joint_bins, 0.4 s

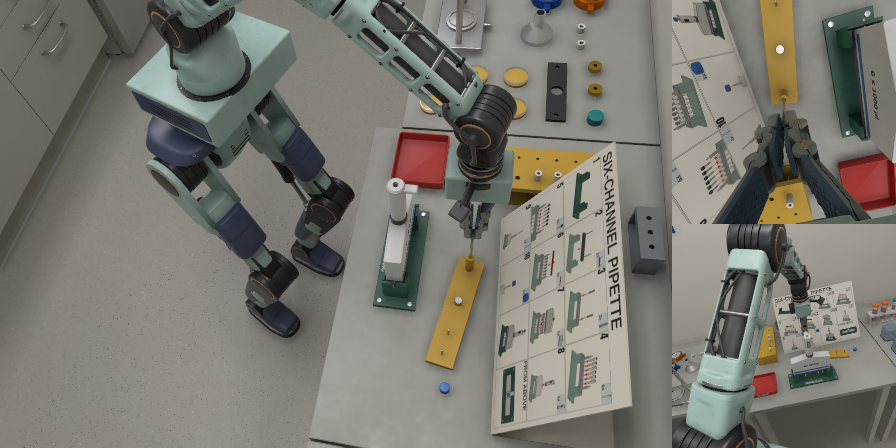R joints 10 45 11 83 -10 53 72, 604 -24 161, 0 0 -100, -93 -38 0, 3. Torso joints 381. Base. Camera 808 -535 1079, -38 37 -85, 83 55 -13

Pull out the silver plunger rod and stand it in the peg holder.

128 128 128 128 128 128 128 48 128 128 128 128
